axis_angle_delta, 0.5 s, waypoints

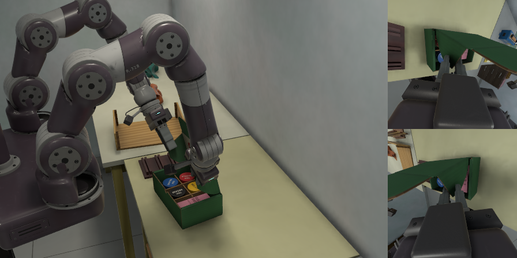R 409 -129 160, 21 57 -80, 5 -82 -57, 17. L 424 65 160, 15 -59 -80, -14 -81 57, 17. Base. Camera -67 -955 821, 44 77 -47, 86 -51 -4

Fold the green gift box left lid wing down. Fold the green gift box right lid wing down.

right position: -2.4 -0.2 -2.9; rotation: -0.09 -0.99 0.05 12.0; gripper: 1.5
left position: -2.6 0.2 -2.9; rotation: -0.04 -1.00 -0.08 11.8; gripper: 1.6
base: 0.0 0.0 0.0
